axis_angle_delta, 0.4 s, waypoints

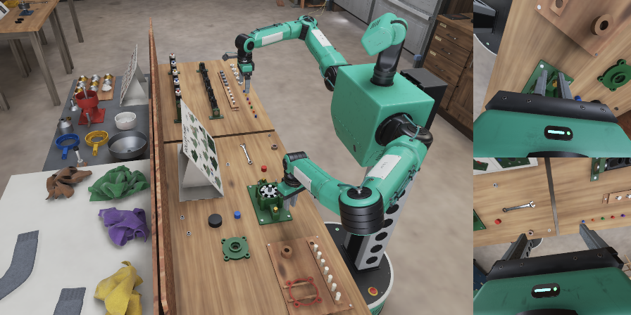R 436 -504 293, 0 0 -100, 0 -100 0, 110. L 413 150 115, 0 0 -100, 93 38 0, 22. Base. Camera 818 1017 1083, -17 -76 -62, -98 22 1

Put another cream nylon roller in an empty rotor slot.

right position: 0.0 0.1 0.1; rotation: -0.88 -0.47 -0.08 0.1
left position: -5.2 13.9 -4.4; rotation: 0.57 0.44 -0.69 0.7
base: 0.0 0.0 0.0
